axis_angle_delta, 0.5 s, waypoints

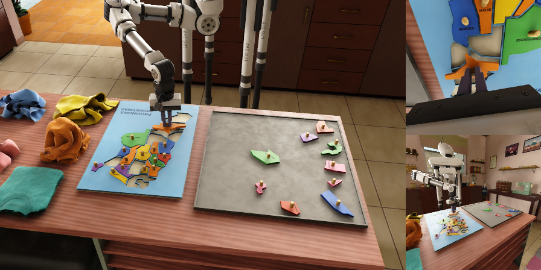R 639 19 830, 0 0 -100, 46 -89 0, 9. Base. Camera 1524 566 1631, -70 -32 -64, -41 91 1

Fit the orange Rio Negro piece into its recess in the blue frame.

position: 0.5 -0.9 -1.0; rotation: -0.60 -0.80 0.05 0.2; gripper: 0.0
base: 0.0 0.0 0.0
